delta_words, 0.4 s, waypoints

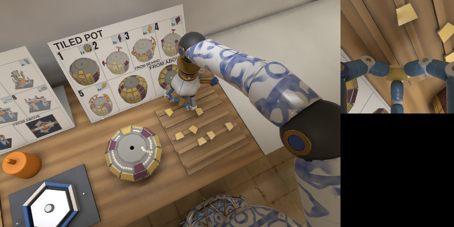R 78 647 334, 0 99 -11, -48 -9 -87, 22, tips 0 -20 132, 17 9 133, -16 9 133. Base. Camera 713, 5 91 40, 100 -5 0

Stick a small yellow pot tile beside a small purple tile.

R left 54 up 28 near 45 tipnear 10 cw 36 tipright 6 close 15t500505497i492496495m508496495 B500500500
